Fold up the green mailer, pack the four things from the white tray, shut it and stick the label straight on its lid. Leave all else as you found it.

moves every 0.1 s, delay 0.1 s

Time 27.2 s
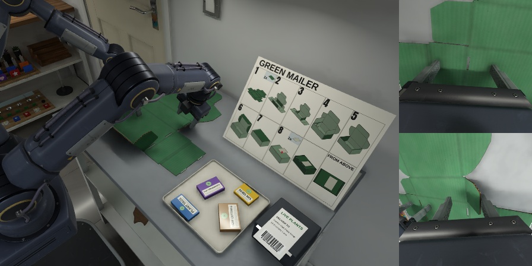C543 R488668449476594525566535433060e461579377 L434680476506600506571500429110e371571465

R475505524489500488500
R475511524490500490500
R477515522493500493500
R483520515496500496500
R491521509499500498500
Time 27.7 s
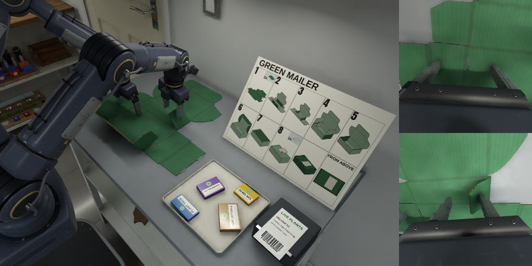C543 R476673461492599509570512429060e450581393 L434680476506600506571500429110e371571465

R496515504
hold
R500501499500500500500
hold
R501499498500500500540 L499509500500500500460
R509489491499500500540 L498495505500500501460
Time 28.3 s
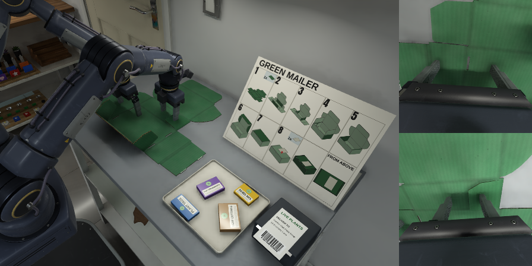C543 R474678463493599508570510429059e449583395 L434680476506600506571500429110e371571465

R517479481498500498540 L496481513500500501460
R514480471501500493540 L494480527499500501500
R505488465504500489531 L490489538498500502460
R493496464507501486500 L488499546497500503467
R483501467510501484500 L489504548498501503500
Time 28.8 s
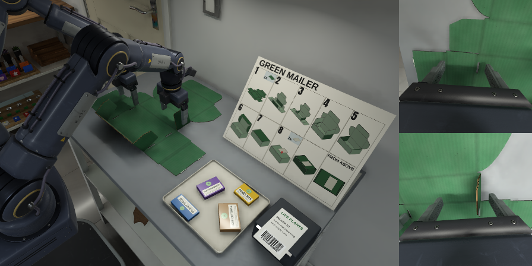C543 R478671448507599511570503429110e445568383 L431674491502600503571501429070e366573470

R475503467512500484500 L489510551499501503500
R471505466512500485500 L490513548500500503500
R470508465512500487500 L493510531
R472508468511500489500
R482510479507500493500 L500499500
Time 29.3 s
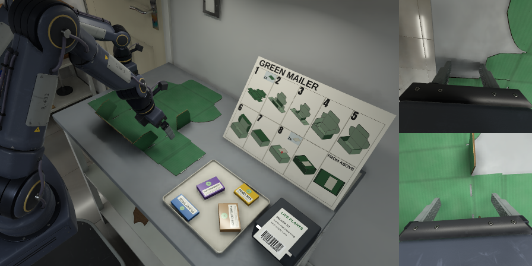C543 R466674433531590530570500429110e420554382 L427679510498600501570502429060e367583477

R495511494503500497500 L500499499500500500500
R506510506
R511506512
R510504512
R507504509
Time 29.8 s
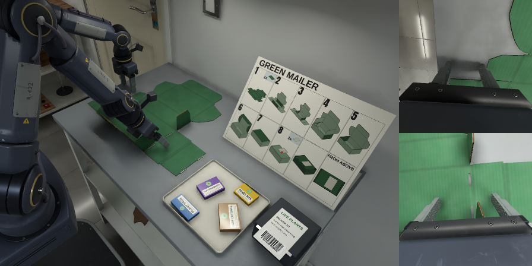C543 R466678434534588534570500429110e418557388 L427679510498600501570502429060e367583477

R506504508
R505504507
R503506505
R501507502
R500509500
